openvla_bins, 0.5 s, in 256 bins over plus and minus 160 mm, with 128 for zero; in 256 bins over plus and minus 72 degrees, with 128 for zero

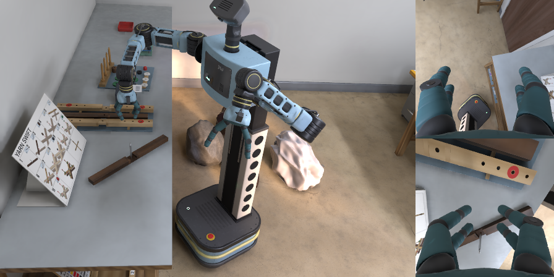R -376 -112 1814, -7 80 60, 94 -14 30, 43, tips 19 -30 131, 19 30 131, -19 30 131, -19 -30 131. L 63 29 1209, -28 94 19, -96 -28 -2, 112, tips 19 66 131, 19 -66 131, -19 -66 131, -19 66 131. Base. Camera 1196, 7 -79 -61

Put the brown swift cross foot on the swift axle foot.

110 96 143 131 99 105 100 128 128 128 128 128 128 128 128 128 128 128 128 128 128 128 128 128 128 255 128 128 128 128 128 128 128 128 128 128 128 128 128 128 128
